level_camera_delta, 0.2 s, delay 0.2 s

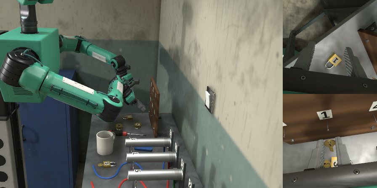R 35 688 1603, 71 70 7, 10 0 -99, 21. L -53 678 1808, 34 94 -5, 75 -31 -58, 54. Base. Camera 1622, 1 35 94, 100 -4 0

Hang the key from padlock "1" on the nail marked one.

R515503502500500500480 L500500500500500500500 B500500500
